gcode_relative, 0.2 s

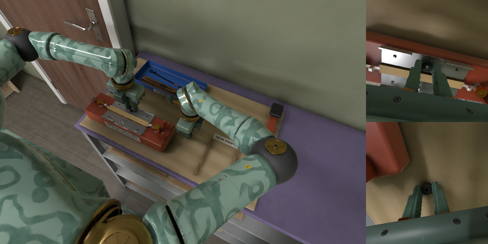R 471 -174 27, -1 0 -100, 100 -1 -1, 20. L 439 42 94, 0 0 -100, 1 -100 0, 20. Base. Camera 101 -322 739, 48 23 -85, 44 -90 1

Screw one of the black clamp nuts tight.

T1 G91 G1 X0.0 Y0.0 Z0.0 A0.0 B0.0 C0.0 S0.4
T2 G91 G1 X-0.7 Y-0.7 Z0.0 A-0.1 B0.0 C-24.5 S0.0
